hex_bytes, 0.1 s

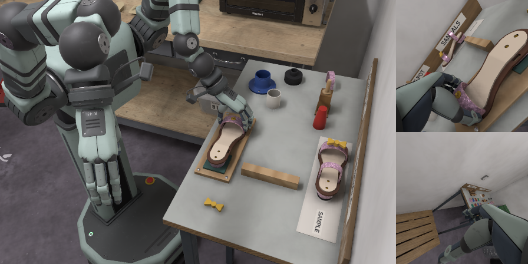R -160 463 377, -1 100 0, 11 0 -99, 81, tips 13 -10 103, 18 89 104, 3 90 105, -11 90 102. L 58 761 788, -1 100 -1, -92 0 39, 65, tips 13 -2 105, 18 -79 106, 3 -80 105, -10 -74 102. Base. Camera 1721, -4 71 71, 100 6 0

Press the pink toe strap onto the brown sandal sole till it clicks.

8008008008008008000008008008008008008008008008008008008007FD8058078008008005FA800800800800800800800800800800800800800800800
